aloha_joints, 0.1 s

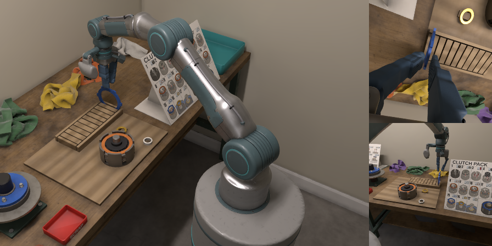R joints 0 52 60 0 67 -15, 740 5 151, 0 0 -100, -27 96 0, 14. Torso joints 167. Base. Camera -407 745 1108, 52 -55 -65, -69 -72 5
[-0.007, 0.914, 1.049, 0.001, 1.178, -0.267, 0.16, 0.167, 0.000, 0.000, 0.000]

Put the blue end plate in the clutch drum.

[-0.006, 0.918, 1.060, 0.002, 1.163, -0.268, 0.16, 0.167, 0.000, 0.000, 0.000]
